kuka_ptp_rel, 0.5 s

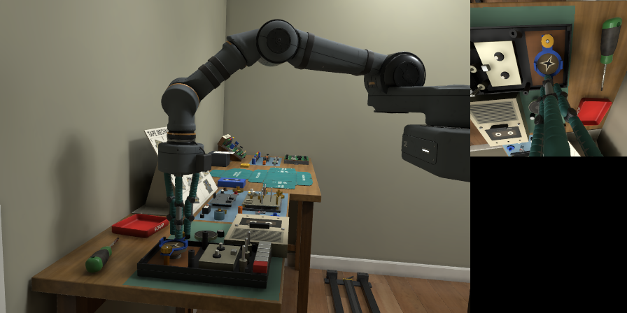R joints 43 -58 71 60 -15 57 -130, 641 18 63, 0 1 -100, 77 64 1, 20. Torso joints 845. Base. Camera 399 845 350, 14 -98 -13, -99 -15 3

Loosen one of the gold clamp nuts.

PTP_REL {A1 -0.20, A2 0.31, A3 -0.05, A4 -0.15, A5 0.04, A6 0.40, A7 0.22}
GRIP(35.0)
